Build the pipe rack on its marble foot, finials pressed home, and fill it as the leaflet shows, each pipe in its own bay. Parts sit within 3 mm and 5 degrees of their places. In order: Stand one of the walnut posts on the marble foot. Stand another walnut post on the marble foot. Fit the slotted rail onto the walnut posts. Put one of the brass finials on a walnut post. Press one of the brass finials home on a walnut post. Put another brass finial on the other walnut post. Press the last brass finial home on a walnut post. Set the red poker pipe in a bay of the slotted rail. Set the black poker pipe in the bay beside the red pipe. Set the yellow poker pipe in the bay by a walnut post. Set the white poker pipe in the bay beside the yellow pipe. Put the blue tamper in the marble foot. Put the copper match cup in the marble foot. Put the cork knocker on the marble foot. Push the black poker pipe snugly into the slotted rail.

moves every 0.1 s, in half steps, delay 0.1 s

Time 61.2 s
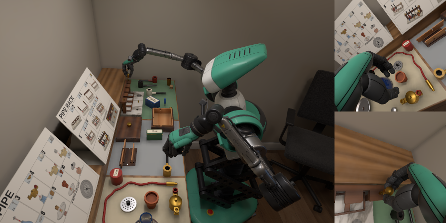C536 R440678590501600500412501547009t515535624i524560625m506559625r490543556l478542551e542651601 L516652394501600500600499502031t515476624i523430625m506430625r490459566l479461559e597654358

hold
hold
hold
hold
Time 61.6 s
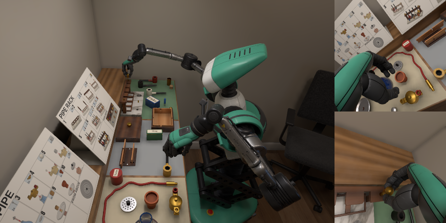C536 R440678591500600500412500547010t515535624i523560625m506559625r490543556l478542551e542651601 L516652394501600500600499502031t515476624i523430625m506430625r490459566l479461559e597654358

R499502503499500503500
R499504503498500504500
R499508503497500507500
R501510502
R501510502
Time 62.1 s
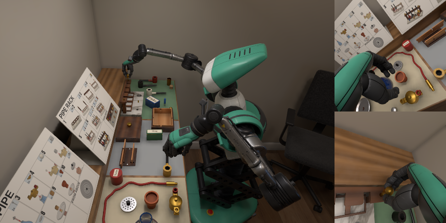C536 R440679591497600499412498547010t515535624i523560625m506559625r490543556l478542551e544652602 L516652394501600500600499502031t515476624i523430625m506430625r490459566l479461559e597654358

R501510502
R500512500
R500512500
R500510500
